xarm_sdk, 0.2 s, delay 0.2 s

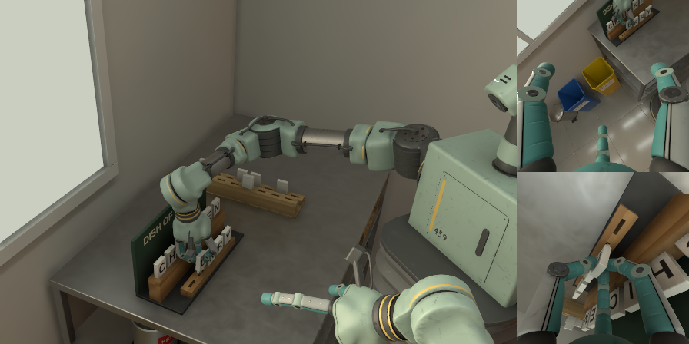R 481 -425 86, -20 -7 -98, 61 -79 -7, 10, tips 0 -18 147, 9 6 145, -7 6 146. L 491 70 363, 30 -70 -64, -90 -44 5, 142, tips 0 82 147, 71 -41 147, -71 -41 147. Base. Camera 840 519 991, -40 -74 -54, -89 44 6
right.set_servo_cartesian([480.6, -424.9, 86.0, -176.0, 11.8, 38.4])
right.set_gripper_position(59)
right.move_thumb(0.0, -18.3, 146.9)
right.move_index(9.3, 5.9, 145.2)
right.move_middle(-7.4, 5.8, 146.1)
left.set_servo_cartesian([490.7, 69.7, 363.1, 175.6, -49.7, -60.8])
left.set_gripper_position(850)
left.move_thumb(0.0, 82.0, 146.6)
left.move_index(71.1, -41.0, 146.5)
left.move_middle(-71.1, -41.1, 146.5)
base.move(0.0, 0.0, 0.0)

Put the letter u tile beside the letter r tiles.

right.set_servo_cartesian([475.8, -428.3, 78.0, -175.7, 9.8, 38.4])
right.set_gripper_position(0)
right.move_thumb(0.0, -12.5, 144.6)
right.move_index(9.1, 3.1, 144.4)
right.move_middle(-4.9, 0.2, 143.9)
left.set_servo_cartesian([490.6, 69.6, 363.2, 175.6, -49.8, -60.8])
base.move(-0.1, 0.0, 0.0)
